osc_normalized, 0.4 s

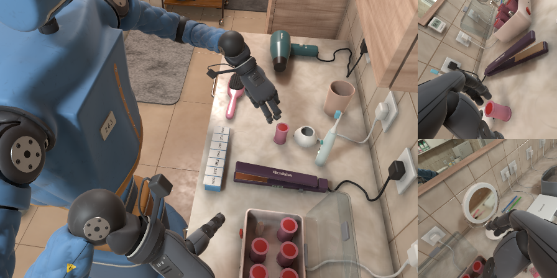R 457 -340 1155, 60 55 -58, 51 -82 -24, 96, tips 17 -13 122, 29 106 124, 6 107 125, -18 107 121. L 508 181 954, 32 11 -94, -62 77 -12, 59, tips 17 -9 124, 27 -85 125, 6 -85 124, -13 -40 67. Camera 448 -538 1680, -9 63 -77, 99 14 0

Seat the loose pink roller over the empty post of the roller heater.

[0.003, -0.001, -0.002, 0.000, 0.000, 0.000, -1.00, 0.000, 0.000, 0.000, 0.000, 0.000, 0.000, 0.000, 0.000, 0.000, 0.000, 0.000, 0.000, 0.323, -0.109, -0.077, 0.000, 0.000, 0.000, -0.04, 0.000, -0.029, -0.003, -0.002, 0.017, -0.003, 0.000, 0.018, -0.003, 0.000, 0.000, -0.007]
